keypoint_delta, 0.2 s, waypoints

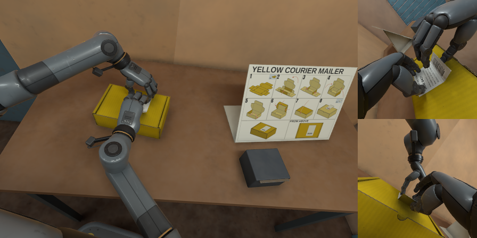R -93 542 448, 14 65 74, 14 -76 64, 30, tips 17 24 123, 26 70 124, 6 70 124, -15 70 121. L -83 561 516, 4 100 0, -98 4 19, 39, tips 17 -19 123, 26 -74 125, 6 -75 124, -15 -75 121. Base. Camera 654, 9 80 60, 99 -11 0

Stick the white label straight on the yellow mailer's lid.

R500500501498505493500500500t500499500i500500500m500500500r500500500 L498505500496501500505500499t500504500i500500500m500500500r500499500 B500500500
